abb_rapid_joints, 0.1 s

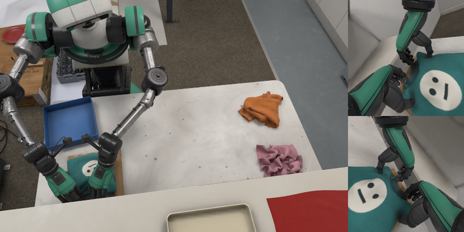R joints 102 25 -80 59 84 -56 -4, 746 -87 81, 1 0 -100, 81 58 0, 49, tips 15 15 124, 21 78 125, 4 79 125, -12 79 122, -28 81 110. L joints 97 12 -70 53 68 -62 4, 742 17 80, 0 1 -100, -82 57 0, 50, tips 15 -13 124, 21 -78 125, 4 -78 125, -13 -78 122, -28 -80 109. Torso joints 121. Base. Camera 1094 231 1093, -53 9 -85, 14 99 2
T_ROB_R: MoveAbsJ [101.7,25.4,-80.3,58.6,84.2,-55.8,-3.9], vmax, fine, tool0;
T_ROB_R: g_MoveTo 48.7;
T_ROB_R: Set_thumb [14.7,15.1,124.5];
T_ROB_R: Set_index [21.1,78.5,125.2];
T_ROB_R: Set_middle [4.0,79.2,125.1];
T_ROB_R: Set_ring [-12.4,78.8,121.6];
T_ROB_R: Set_little [-27.9,81.5,109.6];
T_ROB_L: MoveAbsJ [97.2,12.3,-69.7,53.2,68.0,-61.6,3.6], vmax, fine, tool0;
T_ROB_L: g_MoveTo 49.7;
T_ROB_L: Set_thumb [15.0,-13.4,124.0];
T_ROB_L: Set_index [20.8,-78.2,125.3];
T_ROB_L: Set_middle [4.2,-77.9,125.2];
T_ROB_L: Set_ring [-12.6,-77.7,121.5];
T_ROB_L: Set_little [-27.7,-79.8,109.5];
Set_torso [121.4];
Set_base [0.0,0.0,0.0];

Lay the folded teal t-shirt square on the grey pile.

T_ROB_R: g_MoveTo 50.1;
T_ROB_R: Set_thumb [14.9,14.1,124.5];
T_ROB_R: Set_index [21.0,78.2,125.1];
T_ROB_R: Set_middle [4.0,78.9,125.1];
T_ROB_R: Set_ring [-12.4,79.3,121.6];
T_ROB_R: Set_little [-27.7,81.3,109.6];
T_ROB_L: g_MoveTo 50.6;
T_ROB_L: Set_thumb [14.7,-13.7,124.5];
T_ROB_L: Set_index [20.7,-79.3,125.3];
T_ROB_L: Set_middle [4.2,-78.8,125.2];
T_ROB_L: Set_ring [-12.6,-79.5,121.5];
T_ROB_L: Set_little [-27.5,-81.7,109.4];
Set_base [0.0,-0.1,0.0];
